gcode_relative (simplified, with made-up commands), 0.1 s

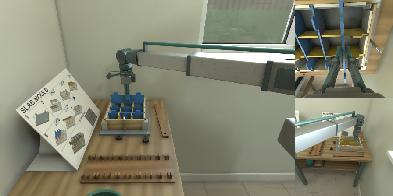R 605 742 99, 0 0 -100, 100 2 0, 3. Base. Camera -334 623 567, 89 1 -45, 1 -100 1

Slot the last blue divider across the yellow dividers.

G91 G1 X0.0 Y0.0 Z-10.3 A0.0 B0.0 C0.0 S2.9
